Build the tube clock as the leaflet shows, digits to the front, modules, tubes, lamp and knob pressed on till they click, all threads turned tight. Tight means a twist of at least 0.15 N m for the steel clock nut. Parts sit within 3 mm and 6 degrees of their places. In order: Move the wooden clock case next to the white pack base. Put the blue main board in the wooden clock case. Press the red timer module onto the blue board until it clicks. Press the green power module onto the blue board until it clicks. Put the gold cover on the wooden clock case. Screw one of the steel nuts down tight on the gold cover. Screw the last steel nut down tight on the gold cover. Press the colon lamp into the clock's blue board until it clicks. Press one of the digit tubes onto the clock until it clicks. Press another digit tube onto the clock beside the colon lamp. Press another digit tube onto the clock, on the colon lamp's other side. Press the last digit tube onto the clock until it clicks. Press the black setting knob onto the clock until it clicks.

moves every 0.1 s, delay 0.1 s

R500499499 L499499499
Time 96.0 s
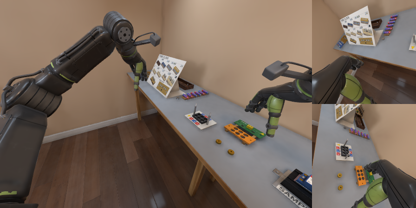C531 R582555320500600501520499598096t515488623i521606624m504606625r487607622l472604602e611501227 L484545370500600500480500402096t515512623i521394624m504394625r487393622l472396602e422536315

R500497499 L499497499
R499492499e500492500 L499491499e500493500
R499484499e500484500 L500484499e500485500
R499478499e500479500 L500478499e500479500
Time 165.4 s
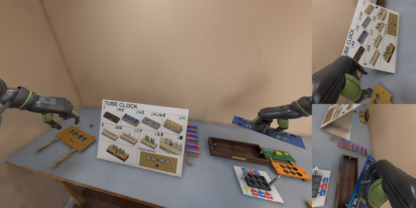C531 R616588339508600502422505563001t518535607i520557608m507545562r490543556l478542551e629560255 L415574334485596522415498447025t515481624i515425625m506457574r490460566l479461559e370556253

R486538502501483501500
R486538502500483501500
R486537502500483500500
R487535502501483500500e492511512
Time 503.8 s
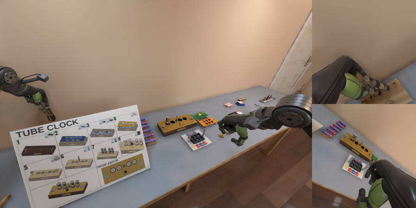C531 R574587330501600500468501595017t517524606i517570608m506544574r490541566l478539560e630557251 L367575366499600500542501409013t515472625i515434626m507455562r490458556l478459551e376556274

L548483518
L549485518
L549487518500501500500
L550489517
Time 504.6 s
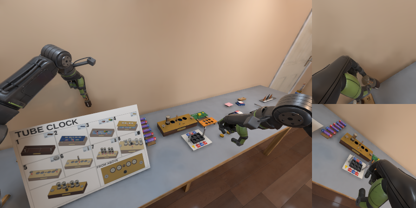C531 R574586330501600500468501595017t517524606i517570608m506544574r490541566l478539560e630557251 L410565383501600500540500408013t515472625i515434626m507455562r490458556l478459551e392550298

L550497518
L549499518
L549500518
L550501518
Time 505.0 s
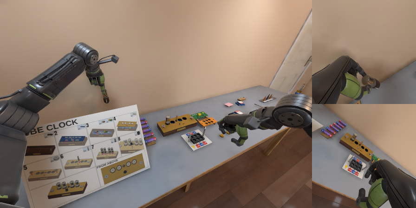C531 R574587330501600500468501595017t517524606i517570608m506544574r490541566l478539560e630557251 L432564392501600501539500408013t515472625i515434626m507455562r490458556l478459551e406548309

L550501518500501499500
L549501518
L546501517501501500500e544491513
L538500513
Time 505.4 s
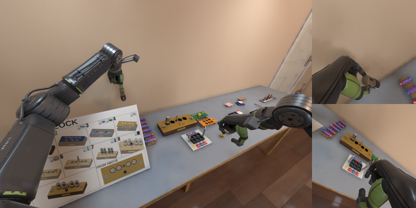C531 R574587330501600500468501595017t517524606i517570608m506544574r490541566l478539560e630557251 L453565401501600500538499407013t515472625i515434626m507455562r490458556l478459551e424546318

L528499509
L515499504
hold
L498499499
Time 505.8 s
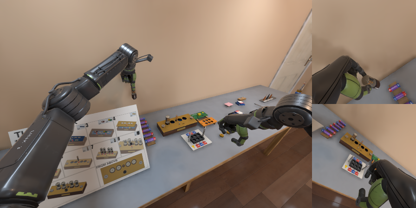C531 R574587330501600500468501595017t517524606i517570608m506544574r490541566l478539560e629557251 L466565406501600501537500407013t515472625i515434626m507455562r490458556l478459551e437543320

hold
hold
B500493500
B501481500
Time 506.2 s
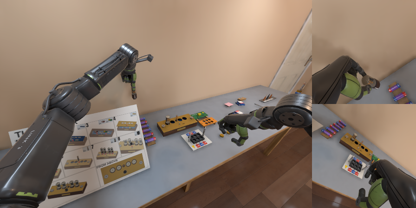C531 R574586330501600500468501595017t517524606i517570608m506544574r490541566l478539560e630557251 L466565406501600501537501407013t515472625i515434626m507455562r490458556l478459551e437543320

Lt500488497 B502468500
B503457500
B503449500
B503445500
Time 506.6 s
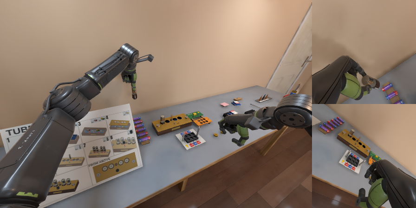C531 R575586330501600500468501595017t517524606i517570608m506544574r490541566l478539560e631557250 L467565406501600501537500407013t515472624i515434626m507455562r490458556l478459551e439543320

B503445500
B503448500
B503454500
B502462500
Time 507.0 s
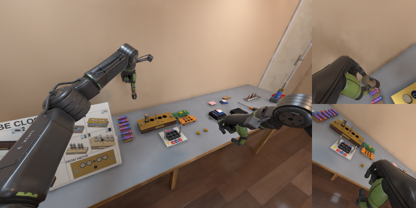C531 R574587330500600500468500595017t517524606i517570608m506544574r490541566l478539560e629557251 L466565406501600501537501407013t514472624i515434626m507455562r490458556l478459551e436543321

B501474500
B501487500
hold
hold
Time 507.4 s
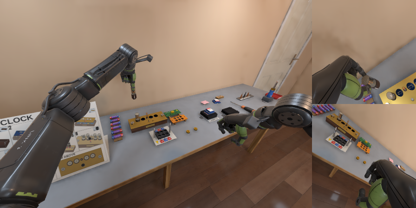C531 R573587330500600500468500595017t517524606i517570608m506544574r490541566l478539560e627557252 L465565406500600501537501407013t514472624i515434626m507455562r490458556l478459551e434543321

hold
hold
hold
hold
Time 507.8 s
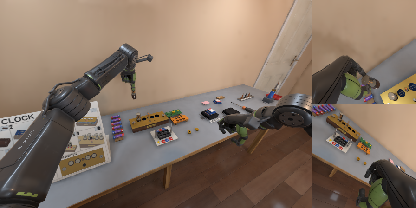C531 R574586330501600500468501595017t517524606i517570608m506544574r490541566l478539560e630557251 L466565406501600501537500407013t514472624i515434626m507455562r490458556l478459551e437543320

hold
hold
hold
L501501498
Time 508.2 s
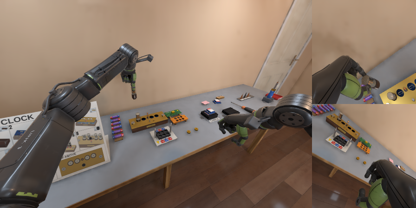C531 R574587330501600500468501595017t517524606i517570608m506544574r490541566l478539560e630557251 L466565406501600501537501407013t514472624i515434626m507455562r490458556l478459551e437543320

L509512496
L517525493
L523536491
L523541491
